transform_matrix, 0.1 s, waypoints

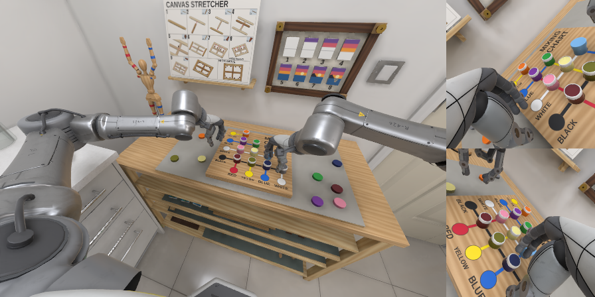R 561 -34 116, 2 1 -100, 89 46 3, 55, tips 13 15 134, 26 86 136, 7 87 135, -11 43 71. L 613 210 117, 3 -1 -100, -94 35 -3, 32, tips 15 -27 134, 26 -75 135, 7 -75 135, -11 -43 71. Base. Camera 136 26 530, 71 22 -67, 30 -95 0
right matrix: -0.461 0.887 0.023 0.561 0.888 0.460 0.014 -0.034 0.002 0.027 -1.000 0.116; gripper: 0.055; thumb: 0.013 0.015 0.134; index: 0.026 0.086 0.136; middle: 0.007 0.087 0.135; ring: -0.011 0.043 0.071
left matrix: -0.346 -0.938 0.028 0.613 -0.938 0.346 -0.010 0.210 0.000 -0.029 -1.000 0.117; gripper: 0.032; thumb: 0.015 -0.027 0.134; index: 0.026 -0.075 0.135; middle: 0.007 -0.075 0.135; ring: -0.011 -0.043 0.071
base: 0.000 0.000 0.000

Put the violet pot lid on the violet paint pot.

right matrix: -0.454 0.891 0.019 0.534 0.891 0.454 0.011 -0.124 0.001 0.022 -1.000 0.116; gripper: 0.057; index: 0.026 0.087 0.136; ring: -0.011 0.044 0.071
left matrix: -0.304 -0.952 0.026 0.580 -0.953 0.304 -0.005 0.266 -0.003 -0.026 -1.000 0.081; gripper: 0.055; thumb: 0.012 -0.015 0.133; index: 0.026 -0.087 0.135; middle: 0.007 -0.087 0.135
